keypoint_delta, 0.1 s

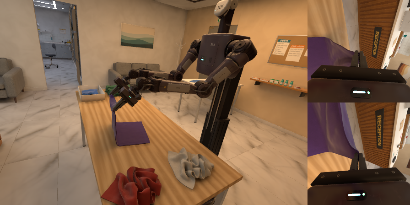R -265 357 1011, -66 71 -24, -67 -71 -23, 3. L -180 356 766, -67 71 -23, -67 -71 -23, 3. Base. Camera 1423, 4 36 93, 99 -11 0

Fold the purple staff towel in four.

R483524493497497500503504502 L482524493504504502499498500 B500500500
